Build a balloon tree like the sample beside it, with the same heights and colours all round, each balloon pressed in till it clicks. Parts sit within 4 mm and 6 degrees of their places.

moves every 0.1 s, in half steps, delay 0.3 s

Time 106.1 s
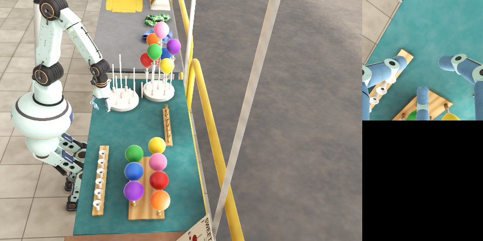C540 R419805614501600501597499525048t500468647i528516647m472516647e368680644

R508552406497488500500
R507562413497490500500
R506570424497490500500
R506574442497492500500
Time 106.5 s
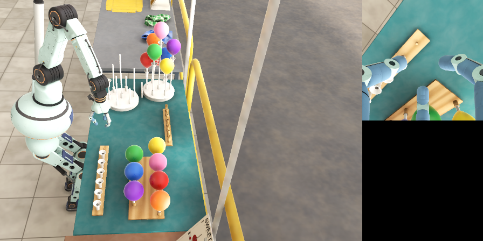C540 R421813593501600500594499535048t500468647i528516647m472516647e381687631

R504572462497494500500
R501558480498496501500
R501540492
R500520497499498498500
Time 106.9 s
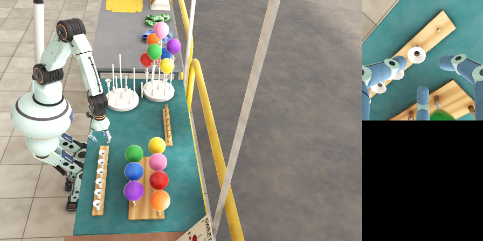C540 R422828578500600500591500541048t500468647i528516647m472516647e391696617

R500506500
hold
hold
R500518500
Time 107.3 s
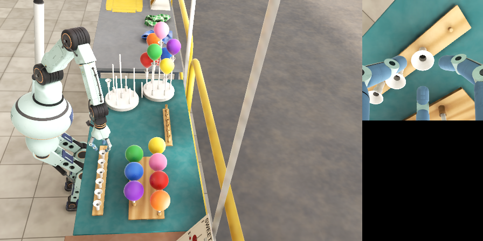C540 R422835576500600499590500543048t500468647i528516647m472516647e394700614

R500538500
R500554500
R500560500t500506499i496498500m505497499
R500548500
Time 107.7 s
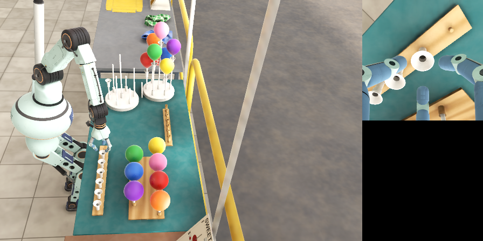C540 R422838576501600499590500543048t500468647i528516647m472516647e396702612

R500532500t500506500i496498500m505497500
R500516500t500505500i496498500m504497500
Rt500504500i496498500m504497500
Rt500505500i496498500m504497500
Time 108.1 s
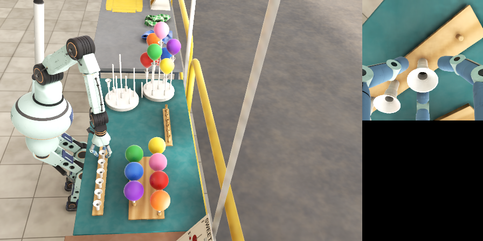C540 R422849576500600499590500543040t500473646i525514647m476514646e401709607

Rt500505500i496498500m504497500
Rt500505500i496498500m504498500
Rt500505500i496497500m505498500
Rt500505500i496497500m505498500
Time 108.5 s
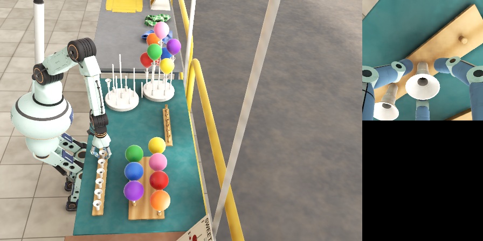C540 R422851576501600499590500543029t500479647i521512647m480511647e401709607

Rt500505500i496497500m505497500
Rt500505500i495498500m505497500
Rt500505500i495498500m505497500
Rt500503498i496498497m504497497
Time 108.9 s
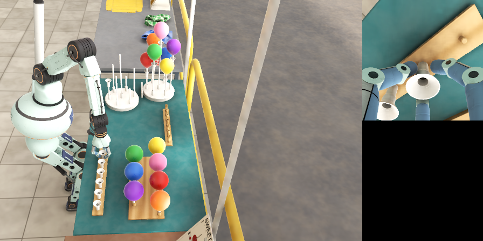C540 R422851576501600499590500543018t500485647i517509647m485509647e401709607

Rt500507495i490494494m510494493
Rt500511493i485491490m515491489
Ri486492492m515492491
hold
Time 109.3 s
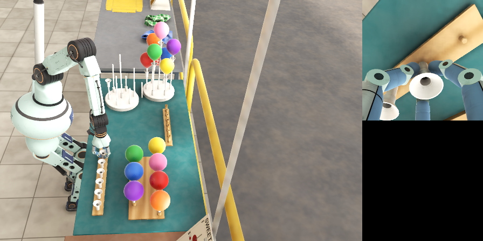C540 R422851576501600499590500543013t500487647i514508647m487507647e401709607

Ri488493493
R501496502
R500482500
R500464500
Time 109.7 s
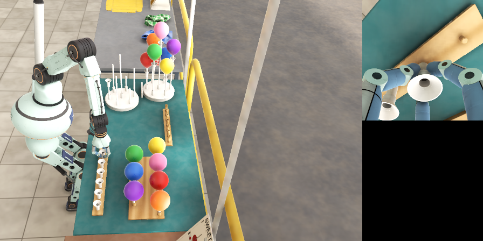C540 R422851576501600499590500543011t500488646i513507645m489507646e401709607

R500454506
R503452513
R510456539500498500500
R514460565500494500500
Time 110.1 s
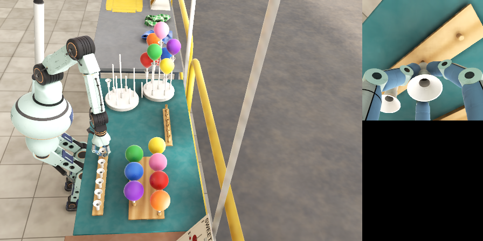C540 R422845576501600499590500543011t500488646i513507645m489507646e398705610

R516462583501492502500
R519462592501492502500
R518464595500492500500
R520466596500490500500
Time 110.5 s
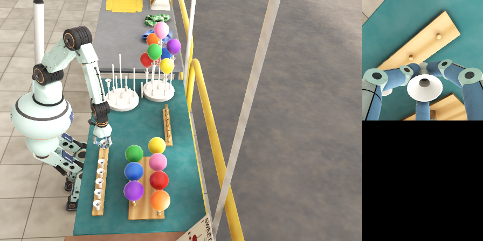C540 R424836586501600499589500545011t500488646i513507645m489507646e394697622

R521468598503488500500m513492493
R520468596503488500500
R518468598503490500500
R520470596502490499500
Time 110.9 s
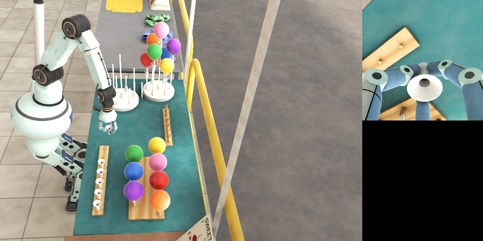C540 R428828608501600498586500552011t500488646i513507645m489507646e390691635

R521472598501488502500
R521472595501488502500
R521470598503488500500
R521472598503488500500
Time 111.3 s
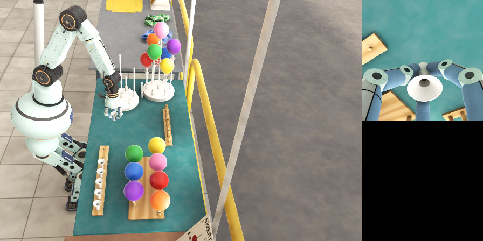C540 R433821629501600499581500559011t500488646i513507645m489507646e384687646

R522472600502488499500
R522474600502488499500i487494494m513491492
R521474598503488500500
R520476596503490500500
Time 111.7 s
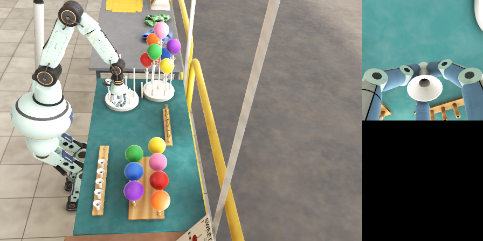C540 R437815651501600499575500566011t500488646i513507645m489507646e381685652

R520480599503490500500
R520484596501492502500
R520488591501492502500
R516496576502494499500
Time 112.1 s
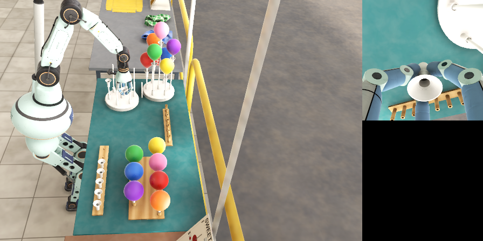C540 R441809673501600499570500572011t500488646i513507646m488506646e381686658

R510506552502496499500
R508514530
R505510515
hold
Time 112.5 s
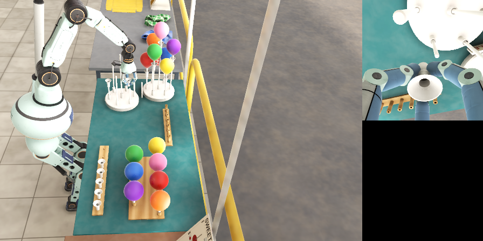C540 R445807692501600499566500575011t500488646i513507646m488506646e385689664

hold
hold
R499512498
R499524498
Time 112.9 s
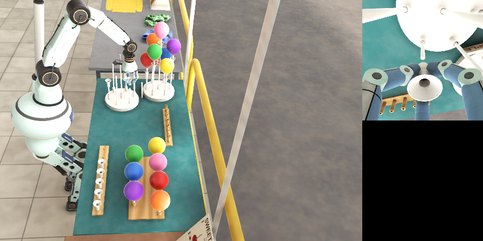C540 R446809695501600500565500576011t500488646i513507646m488506646e386690665

R500526500
R500524500
R500520500
R502514499
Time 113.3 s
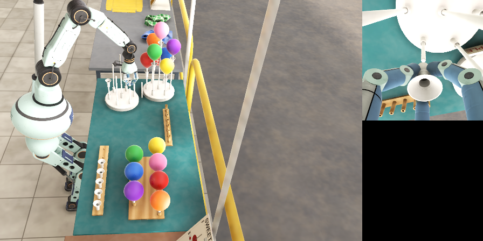C540 R446812694501600500565500576011t500488646i513507646m488506646e388691666

R500512500
R500512500
R500508500
Ri488493493m514493492
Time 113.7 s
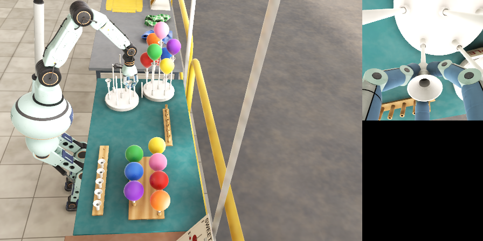C540 R446816694501600500565499576011t500488646i513507646m488506646e390693667

hold
hold
R499514498
R499524498
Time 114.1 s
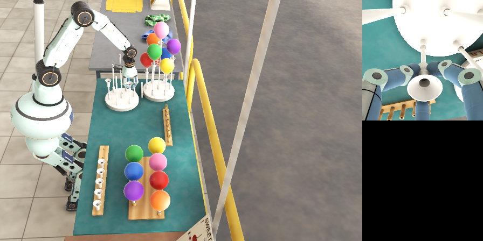C540 R446817694501600500565500576011t500488646i513507646m489506646e391693667

R499518498
hold
R500500500
hold
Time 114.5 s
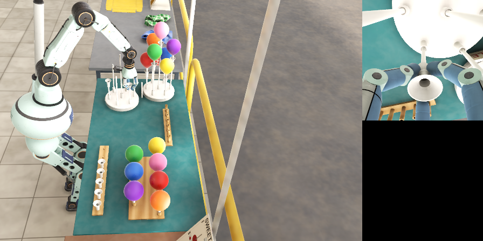C540 R446821694501600500565500576011t500488646i513507646m489507646e392694668

Rt500508496i491495495m510494494
Rt500503499i497498499m503498499
Rt500499500i501500500m499501500
Rt500497500i502501500m497502500
Rt500495500i504502500m496502500
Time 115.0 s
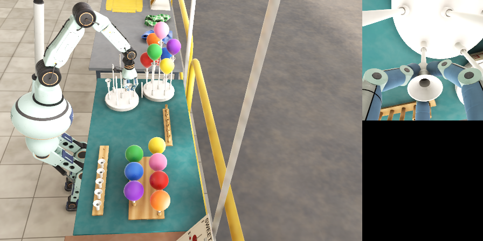C540 R446821694501600500565499576011t500488646i514507646m489507646e392694668

Rt500481500i515509500m485509500
Rt500480500i516510500m484509500
Rt500485500i512508500
Ri505504500
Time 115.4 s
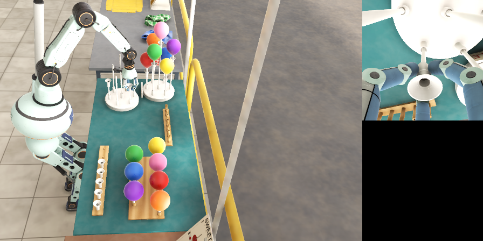C540 R446821694501600500565499576019t500484646i517508646m485509646e392694668

hold
hold
hold
hold
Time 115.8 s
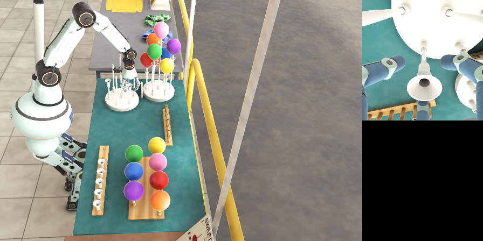C540 R446821694501600500565499576053t500466646i530517646m471517646e392694668

hold
hold
R500480500
R500460500
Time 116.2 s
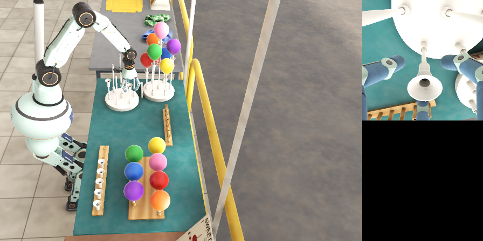C540 R446821694501600500565499576053t500466646i530517646m470517646e392694668

R499444498t500502500i498499500m502499500
R498438494
R496442474i498499500
R494456450
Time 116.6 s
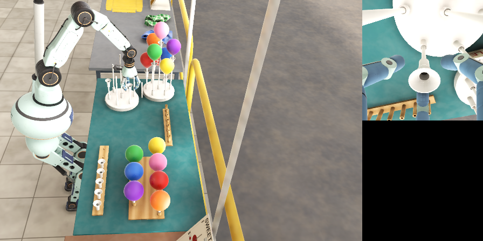C540 R446815694501600500565499576053t500466646i530517646m470517646e388691666

R487474424t500501500i498499500m502499500
R484490405t500499500i501500500m499500500
R482502394t500501500i498499500m502499500
R482512394t500499500i500500501m500500501
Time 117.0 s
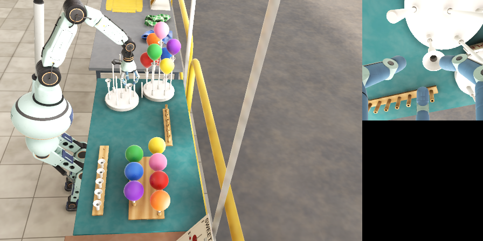C540 R444804686501600500565499576049t500468646i528516646m472516646e380686660

R481518395t500502500i498499500m502499500
R482520394t500500501i501500500m499500500
R484522395
R482526397i501501500
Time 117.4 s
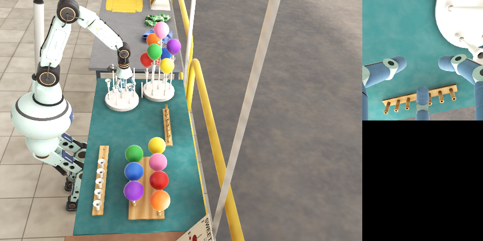C540 R440805663501600500565499576048t500468646i527516647m473516647e376683653

R484528395497498500500
R484528395
R484530395
R482532397
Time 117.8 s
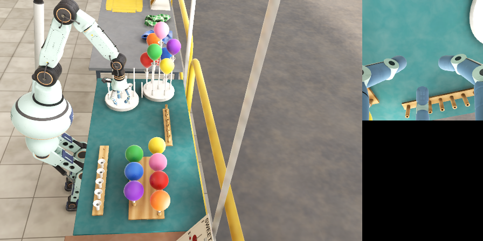C540 R436810640501600500565499576048t500468647i528516646m472516646e378684648

R482532397
R484534395
R485534397
R485534397
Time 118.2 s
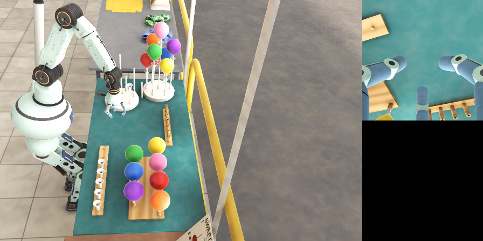C540 R433816617501600500565499576048t500468647i528516646m472516646e383687639

R482534397
R482536397
R484536398
R485536400
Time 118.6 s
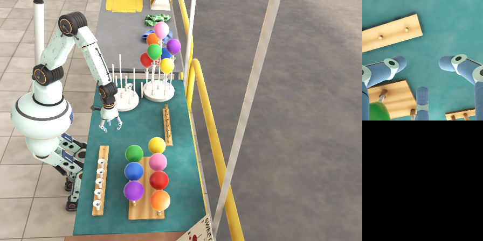C540 R429823594501600500565500576048t500468647i528516646m472516646e390692627

R486534404
R486530417
R490522440
R493514461
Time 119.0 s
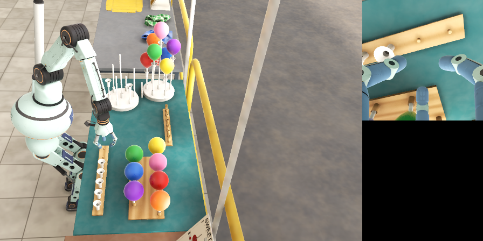C540 R425831572501600500565500576048t500468647i528516646m472516646e393700612

R497506481
hold
R500500500500498500500
hold
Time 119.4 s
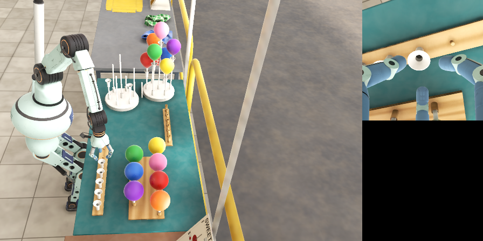C540 R423835560500600499565500576048t500468647i528516646m472516646e394704605

hold
R501518502500502500500
R501538502
R500554500
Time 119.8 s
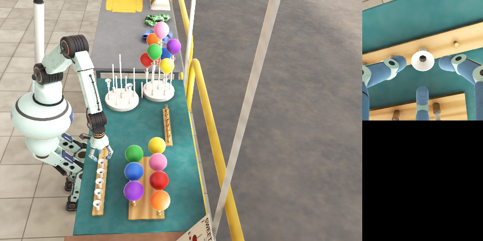C540 R423835559501600499564500577048t500468647i528516646m472516646e394704605

R500560500t500506499i496498500m504498500
R500548500
R500534500t500506499i496498500m504498500
R500516500t500505500i496497500m504498500
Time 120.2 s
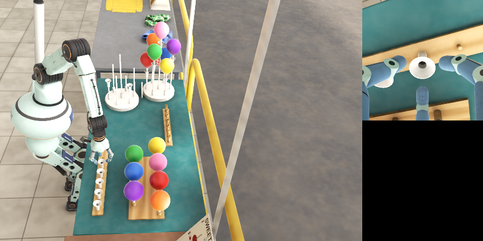C540 R423844559500600500565500576048t500468647i528516646m472516646e398711601

Ri496497500m504498500
Rt500504500m504498500
Rt500504500i496498500m504498500
Rt500504500i496498500m504498500
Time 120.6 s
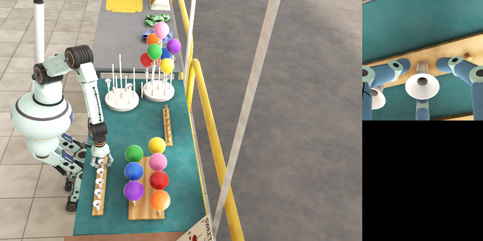C540 R423851559501600499565500576036t500475646i523513646m477513646e400714599

Rt500504500i496498500m504498500
Rt500504500i496498500m504498500
Rt500504500i496498500m504498500
Rt500504500i496498500m504498500
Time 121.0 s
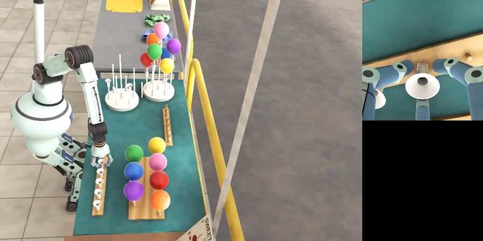C540 R423851559501600499565500576026t500480646i519511646m481511646e400714599

Rt500504500i496497500m504497500
Rt500502500i496497500m504497500
Rt500502499i497498498m503498498
Rt500507497i491495495m509495495
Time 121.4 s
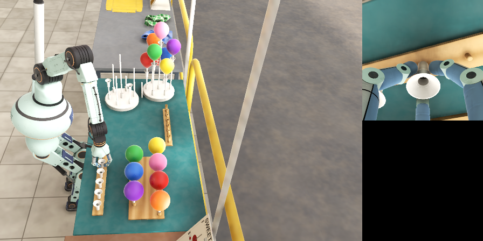C540 R423850559501600499565500576017t500485647i514509647m485509647e400714599

Rt500511494i486493491m514492491
Rt500512494i486492492m514492492
hold
R500498500t500509495i488493493
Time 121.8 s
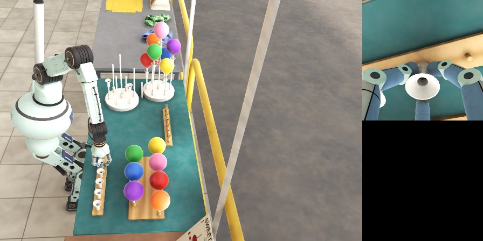C540 R423850559501600499565500576013t500486646i512507646m487508646e400714599

R500480500
R501460502
R504446507
R507442518
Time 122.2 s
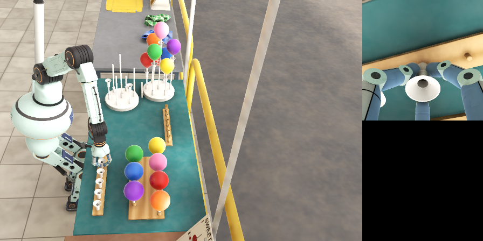C540 R423849559501600499565500576011t500487645i512507645m487507646e399713600

R521442543
R535442568
R542448583
R543452587
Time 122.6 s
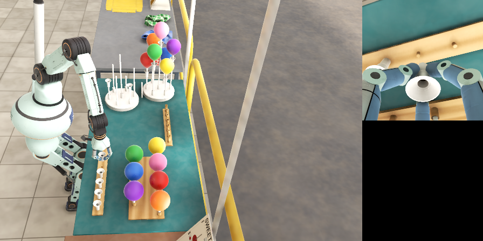C540 R426836564501600499565500576011t500487645i512507645m487507646e395704607

R544454588500502500500
R544456588
R546456590
R544458588
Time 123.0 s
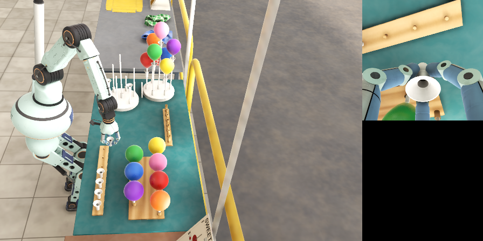C540 R435825583501600498565501576011t500487645i512507645m487507646e394696622

R544456588
R541456591
R537456592
R534456592
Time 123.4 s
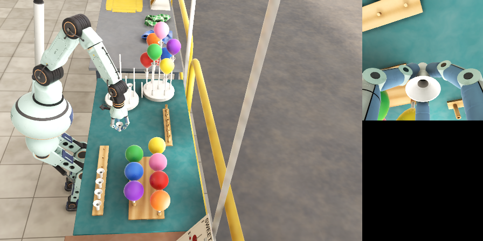C540 R445816603501600498565501576011t500487645i512507645m487507646e391692634

R530454593
R524452595
R518454598503502500500
R515454598
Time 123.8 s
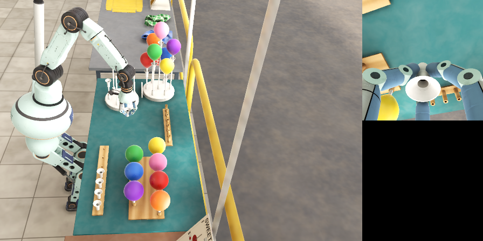C540 R452806623501600498565501576011t500487645i512507645m487507646e387688643

R508454596
R504454597
R498454596
R493454599
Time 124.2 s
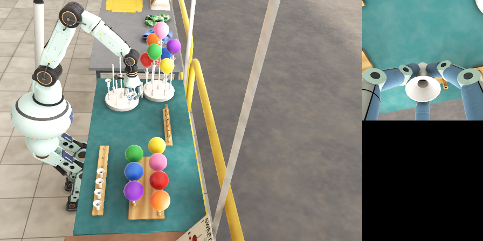C540 R456795645501600499566500575011t500487645i512507645m487507646e382686650

R488456597
R484454598
R479456595
R474456596
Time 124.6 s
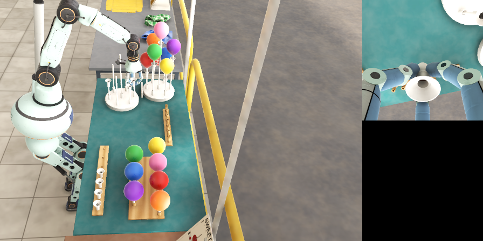C540 R454785667501600499566500575011t500487645i512507645m487507646e377684654

R472458593
R470456594
R469456593501502502500
R467456594
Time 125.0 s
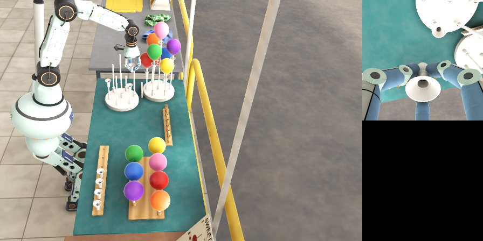C540 R449775688501600499566500575011t500487645i512507645m487507646e373683658

R469458596
R470464594i489494494m513492492
R470478591
R473500582
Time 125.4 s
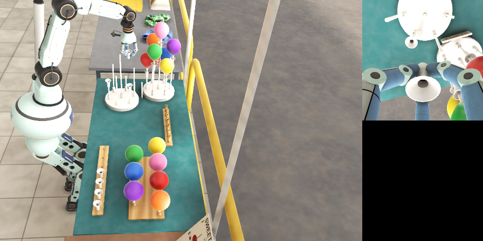C540 R442765709501600499567500574011t500487645i512507645m487507646e372683661

R481532558
R491564532
R498590513
R500602503
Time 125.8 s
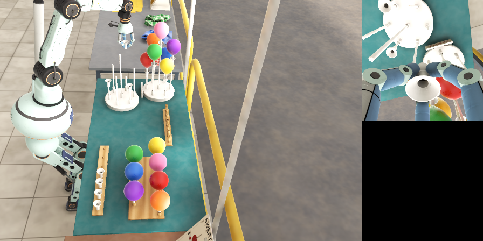C540 R436765727501600499567500574011t500487645i512507645m487507645e374685668

R500610500
R500606500
R499600498
R499590498
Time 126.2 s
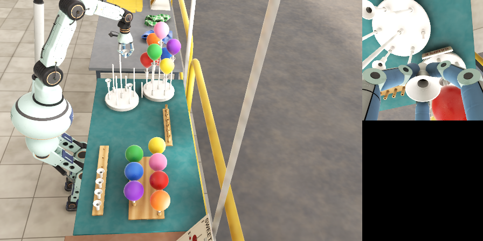C540 R435787729500600500567500574011t500487645i512507645m487507645e379689673

R500568500
R500542500
R500520500
hold
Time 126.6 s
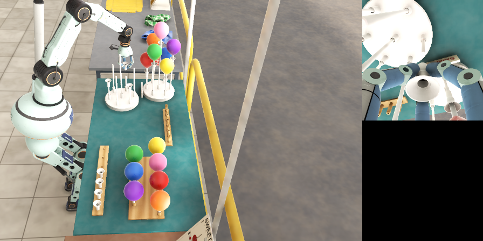C540 R435806729500600500567500574011t500487645i512507645m487507645e385694679

hold
hold
R500510500
R499520498
R500524500
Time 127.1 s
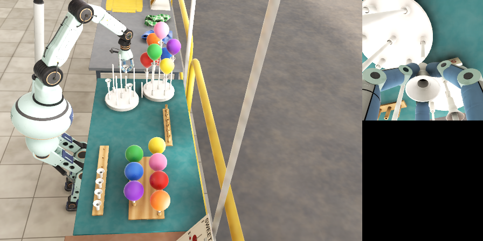C540 R435809729501600500567500574011t500487645i512507645m487507645e386695679

R498522501
R500520500
R500514500
R500512500
